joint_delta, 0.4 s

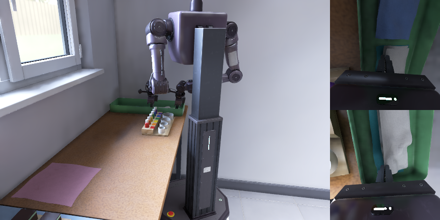R joints 4 24 -71 98 28 -67 -16, 335 -23 37, 39 1 -92, 81 -48 34, 2. L joints -15 1 -11 96 1 -61 71, 432 141 36, 34 -9 -93, 81 -47 34, 2. Torso joints 880. Base. Camera -1192 664 606, 88 -34 -33, -36 -93 1

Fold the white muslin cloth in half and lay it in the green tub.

R505493473488522503504501 L480502509507493513498501 B500500500
